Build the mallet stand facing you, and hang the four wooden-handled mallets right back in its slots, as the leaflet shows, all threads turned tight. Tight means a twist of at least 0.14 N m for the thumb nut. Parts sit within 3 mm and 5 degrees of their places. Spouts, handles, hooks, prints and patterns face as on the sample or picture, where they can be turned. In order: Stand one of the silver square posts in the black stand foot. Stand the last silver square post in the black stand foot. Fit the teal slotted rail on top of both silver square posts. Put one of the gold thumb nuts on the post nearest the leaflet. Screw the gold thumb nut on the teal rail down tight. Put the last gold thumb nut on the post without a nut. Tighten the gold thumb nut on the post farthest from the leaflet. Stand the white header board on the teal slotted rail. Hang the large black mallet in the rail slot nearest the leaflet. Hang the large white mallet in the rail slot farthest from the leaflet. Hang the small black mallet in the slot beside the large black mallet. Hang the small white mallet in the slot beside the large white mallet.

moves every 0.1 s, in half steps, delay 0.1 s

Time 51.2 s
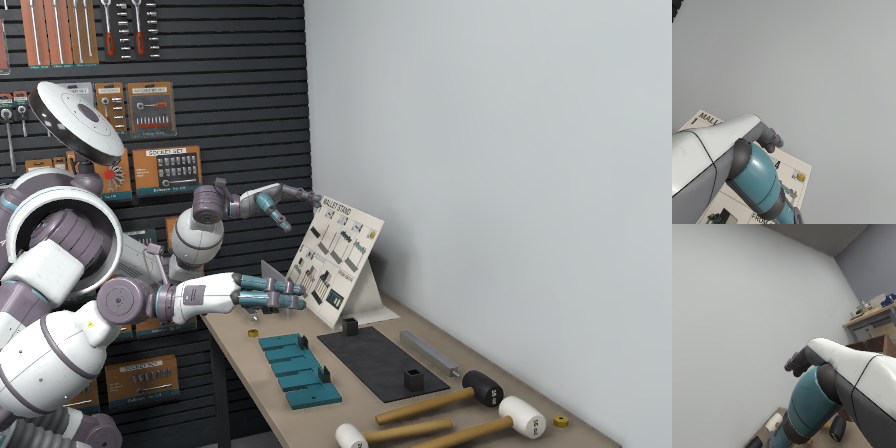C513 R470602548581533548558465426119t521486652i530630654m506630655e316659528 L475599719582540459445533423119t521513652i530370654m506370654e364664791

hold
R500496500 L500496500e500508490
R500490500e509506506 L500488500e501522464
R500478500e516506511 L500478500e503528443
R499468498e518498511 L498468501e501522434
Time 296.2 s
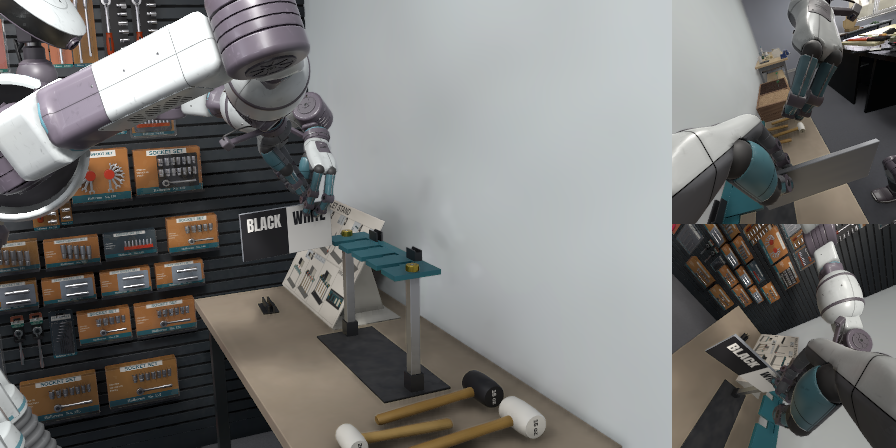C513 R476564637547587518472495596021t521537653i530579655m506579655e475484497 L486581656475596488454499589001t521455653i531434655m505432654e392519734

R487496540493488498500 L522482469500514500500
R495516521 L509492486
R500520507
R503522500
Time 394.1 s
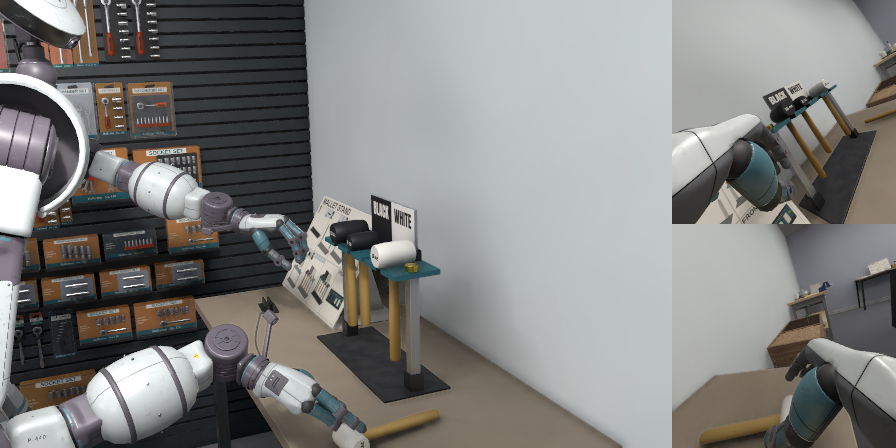C513 R500658545578560519532488406055t522507653i521609655m509554592e353645500 L469625698554582482421557525020t522462653i530422655m506422655e317558746

hold
hold
R500508500
R500516500
R500532500e498500497
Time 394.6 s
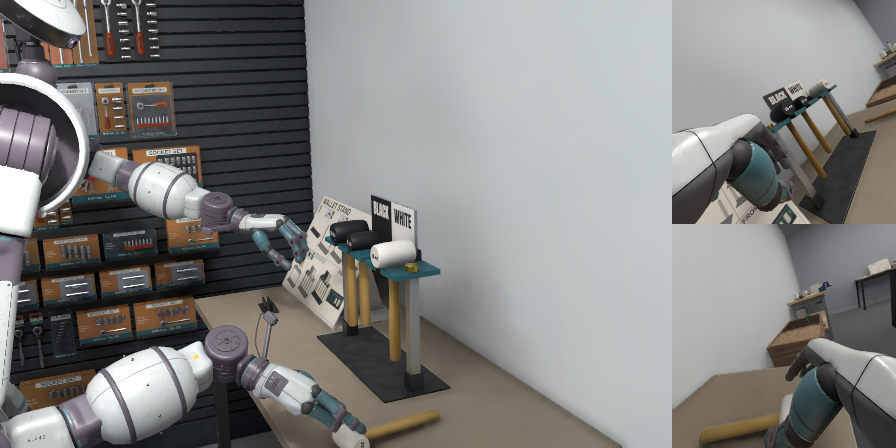C513 R500659545577560519532488406055t522507653i521609655m509554592e352645500 L469625698554582482421557525020t522462653i530422655m506422655e317558746

R500542500e499500496
R500546497
R500536497
R500524500
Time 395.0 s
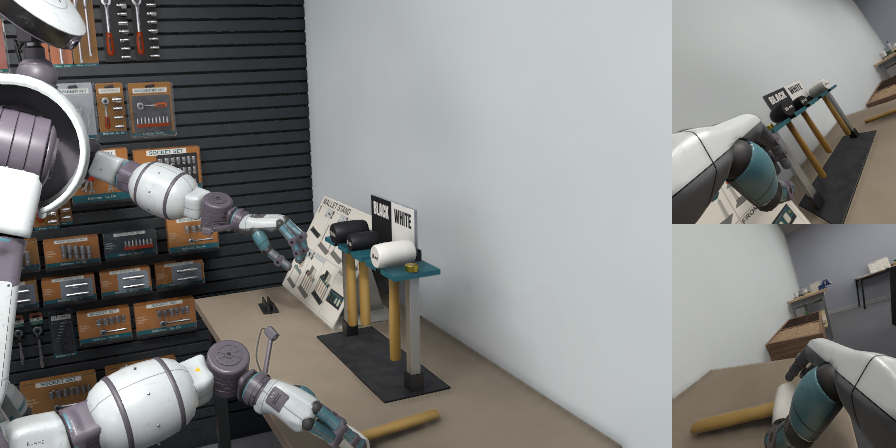C513 R500667545578560519532488406055t522507653i521609655m509554592e352645500 L469625698554582482421557525020t522462653i530422655m506422655e317558747

R498514501
R500506500
hold
hold
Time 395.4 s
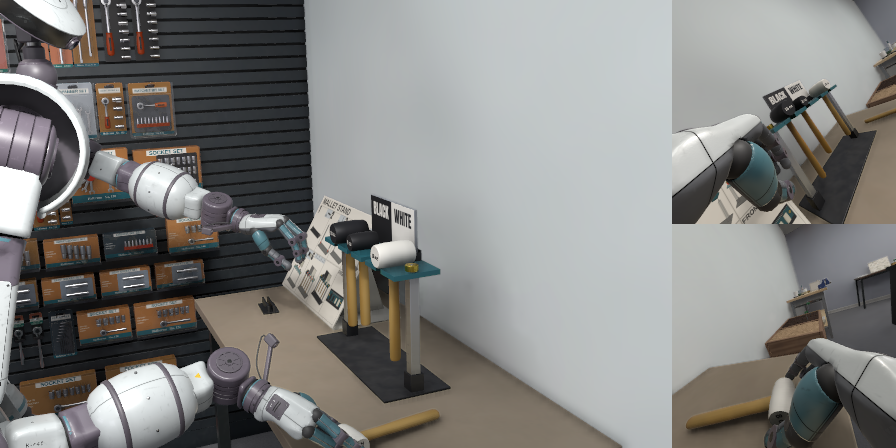C513 R500669545578560519532488406055t522507653i521609655m509554592e352645500 L469625698554582482421557525020t522462653i530422655m506422655e317558747

Rt500503500i500498500
Rt500505500i500496500
hold
Rt500504500i500496500
Rt500504500i500496500
Rt500504500i500496500
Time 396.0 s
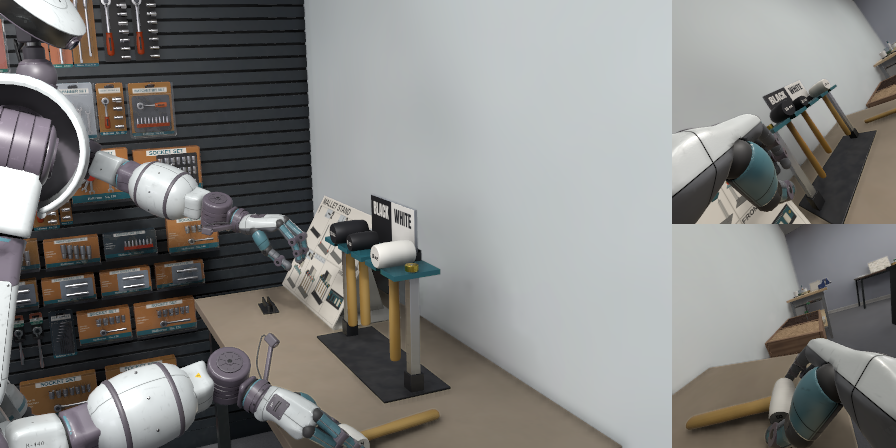C513 R500669545578560519532488406048t522511653i521605655m509554592e352645500 L469625698554582482421557525020t522462653i530422655m506422655e317558747

Rt500504500i500496500
Rt500499500i500500499
Rt500507500i501493500m500500499
Rt501516499i502484499m500500496
Rt501523497i503477498
Rm500500496
Rt501524497i502477497m500500496
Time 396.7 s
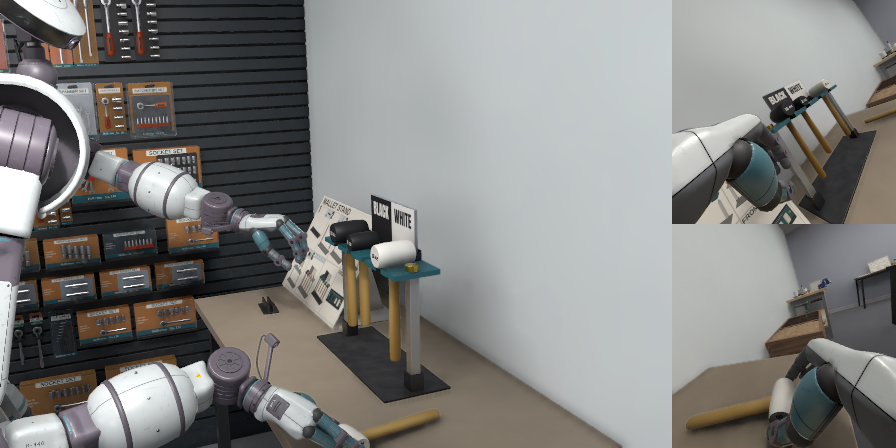C513 R500669545577560519532488406042t522515653i522600655m509554589e352645500 L469625698554582482421557525020t522462653i530422655m506422655e317558747

Rm500500496
Rm500500496
Rm500500496
hold
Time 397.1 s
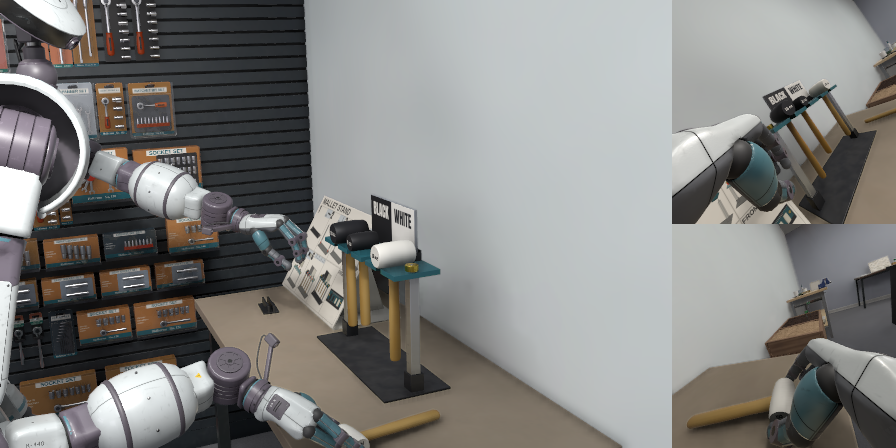C513 R500669545577560519532488406042t521515653i521600655m509555584e352645500 L469625698554582482421557525020t522462653i530422655m506422655e317558747

Rm500500496
R500494500
R500488500
R501470502m500501498
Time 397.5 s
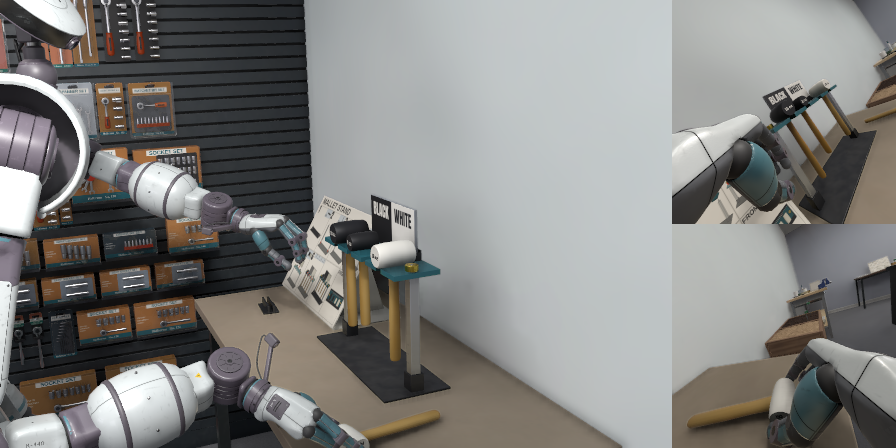C513 R500669545577560519532488406042t521515653i521600655m509555580e352645500 L469625698554582482421557525020t522462653i530422655m506422655e317558747

R501452502e508500494
R501434504497498500500e514500492
R498422507494496502500t504524497e517500490
R497422517488492504500e521500492
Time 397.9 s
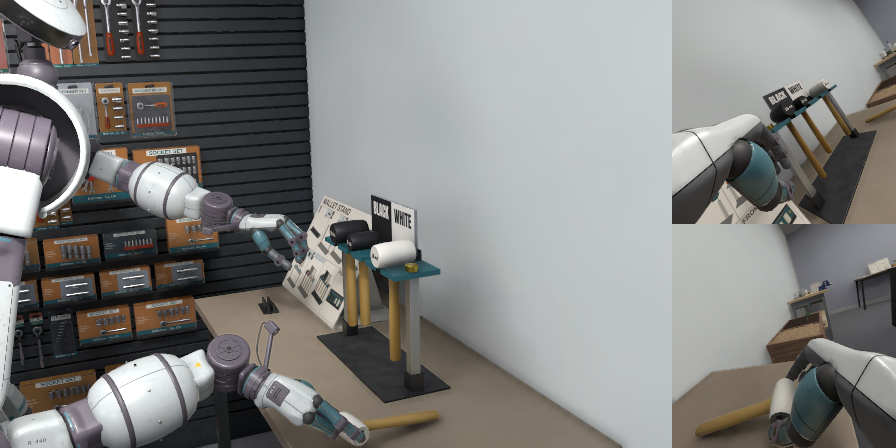C513 R501661545577561519532487406042t519515653i521600654m509556578e353645500 L469625698554582482421557525020t522462653i530422655m506422655e317558747

R496430525481488504500e529498489
R496446535476482505500e534498485
R495456541472478506500t506524497e537500483
R496462545469478508500e543500483
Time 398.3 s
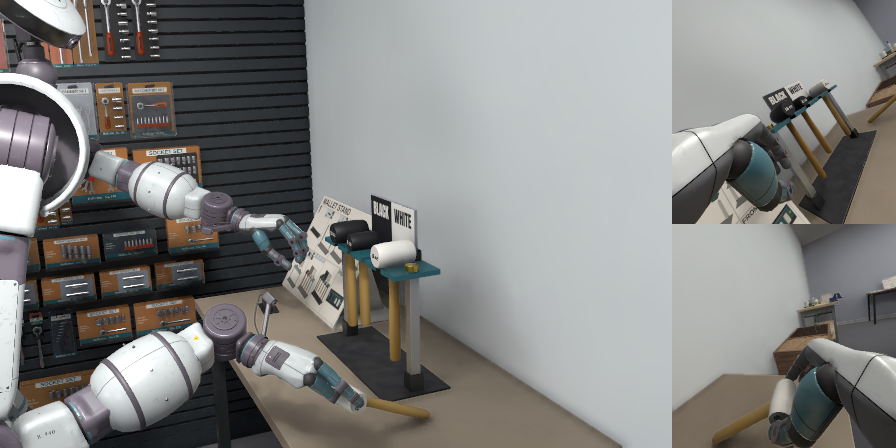C513 R500647551573566517542476413042t519515653i521600655m509556578e360645497 L469625698554582482421557525020t522462653i530422655m506422655e317558747

R496462548469478508500
R497460550469476508500
R497466550470476510500
R497462550470478510500e558500497
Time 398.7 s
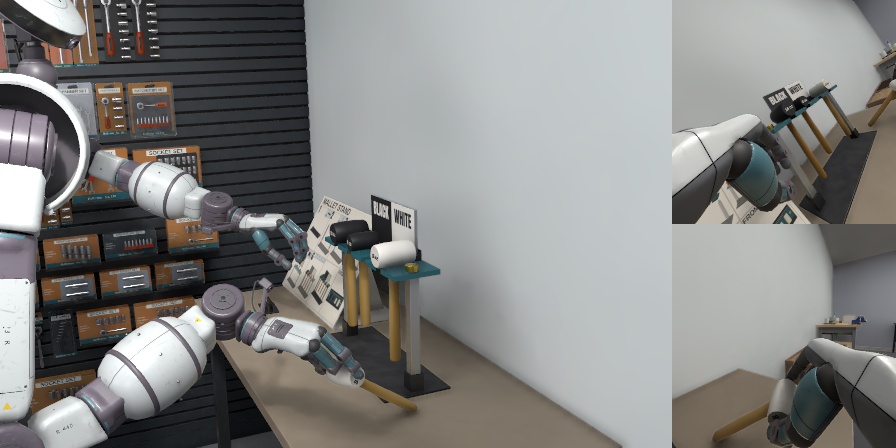C513 R499640560566574511556461427042t521515653i521599655m509556578e370645496 L469625698554582482421557525020t522462653i530422655m506422655e317558746

R496462552470478510500
R496462555470476510500
R497462557470476510500
R498462558470476510500e566498518
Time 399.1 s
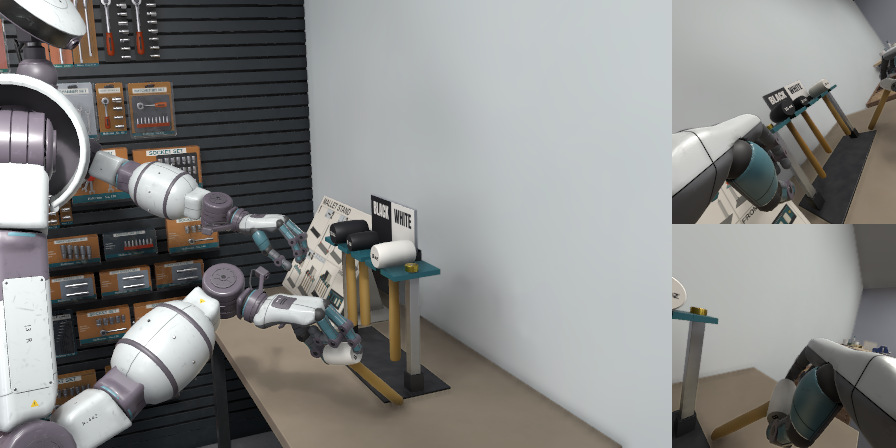C513 R498634569560580505568452444042t522515653i521599655m509556578e379645497 L469625698554582482421557525020t522462653i530422655m506422655e317558747

R498462561470476510500e569498523
R498462561470476510500t500525496e570496530
R498462564471476511500e569496539
R498460564470476513500e571494545
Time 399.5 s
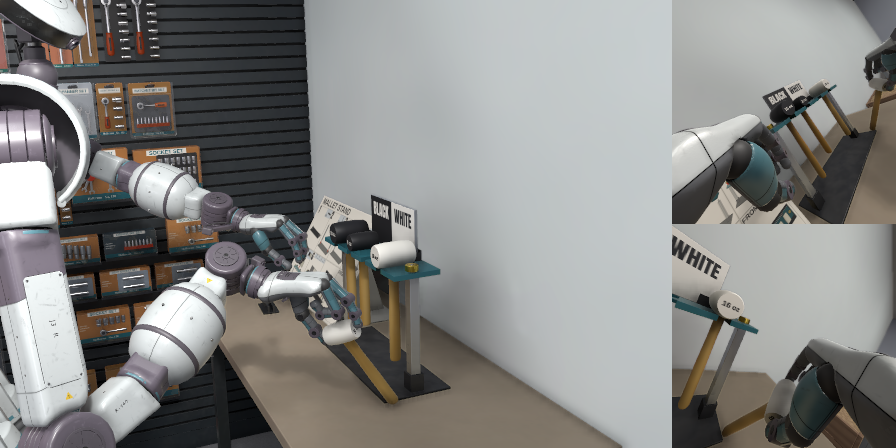C513 R498627582555584494579446469041t523515654i521598654m509556578e395645504 L469625698554582482421557525020t522462653i530422655m506422655e317558747

R497460567470476513500e571492549
R500460567471478511500e572490554
R501460569471478511500
R501458569470478510500
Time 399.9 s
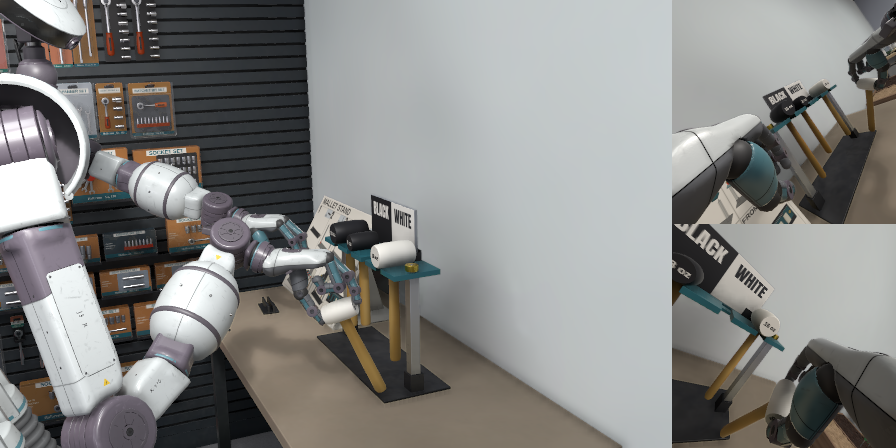C513 R498620595549585484586449493041t522515653i521599654m509556578e410643514 L469625698554582482421557525020t522462653i530422655m506422655e317558747

R500458570468476511500
R499458573468476511500
R500458574470478510500e571472572
R502458576470478510500e570466575
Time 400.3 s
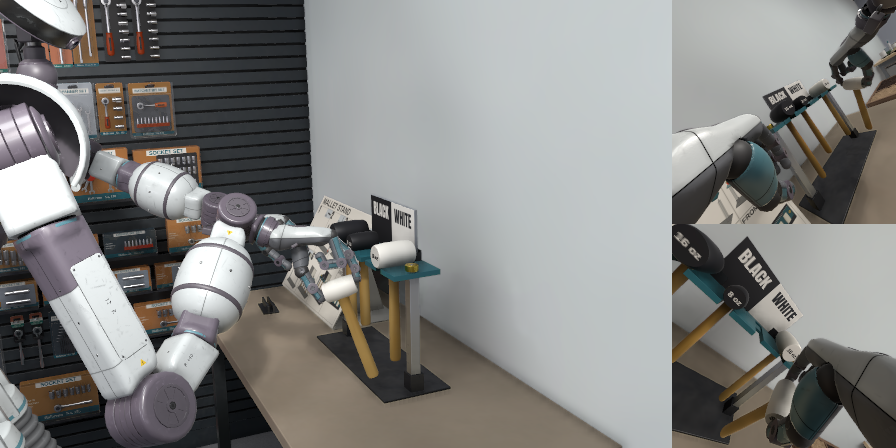C513 R498612608546584472589457518041t523515653i521599654m509556578e423638528 L469625698554582482421557525020t522462653i530422655m506422655e317558747

R503456575470478510500e566464576
R504458572473480510500e558464574
R506464565477482509500
R511472552483486507500t499524496
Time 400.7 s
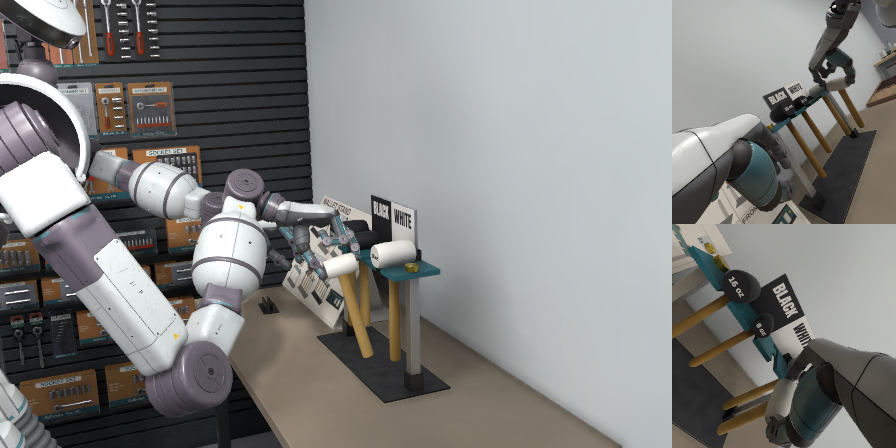C513 R499604622545580461587469537041t523515653i521599655m509556578e435631543 L469625698554582482421557525020t522462653i530422655m506422655e317558747

R517480537488490504500
R521488522494494502500
R522492513498498501500
R515496506
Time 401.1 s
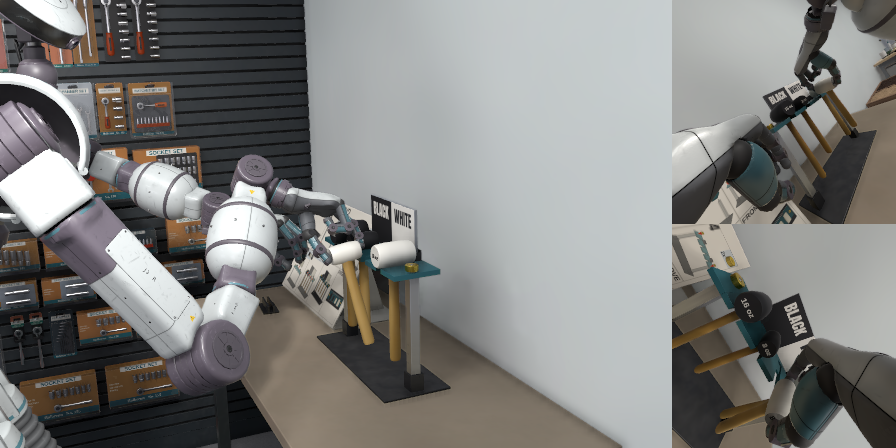C513 R502601629545579458586475545041t523516653i521599655m509556578e439628548 L469625698554582482421557525020t522462653i530422655m506422655e317558747

R508496504
R502496503
hold
R498496501499500498500
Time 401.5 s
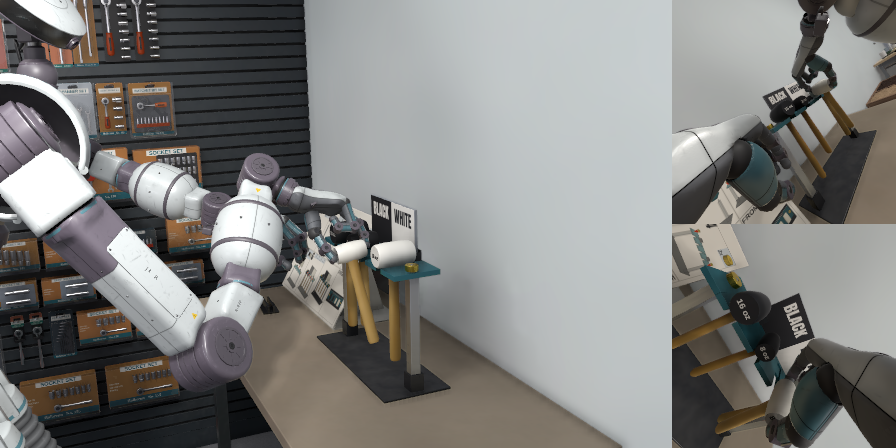C513 R505601630545579458586475545041t523516653i521599655m509556578e440627549 L469625698554582482421557525020t522462653i530422655m506422655e317558747

hold
Rt498524496i503479497
hold
hold
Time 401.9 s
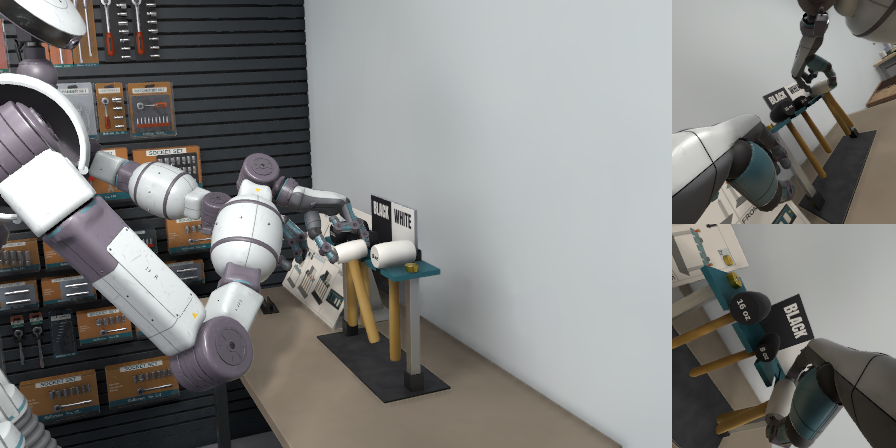C513 R505601630545579458586475545041t523516653i522599655m509556578e440627549 L469625698554582482421557525020t522462653i530422655m506422655e317558747

R500496500501500502500
R502496499505500504500
R503494498513498510500
R503492498516498515500
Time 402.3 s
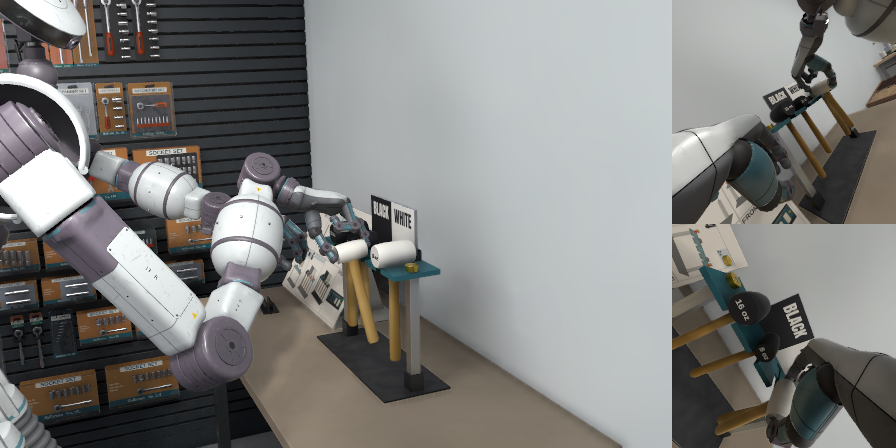C513 R505601630544580459586476544041t522516653i522599655m509556578e439628549 L469625698554582482421557525020t522462653i530422655m506422655e317558747

R505490496520498520500
R506490495521498522500
R508492494523496521500e490504507
R506490495520498517500e492504506
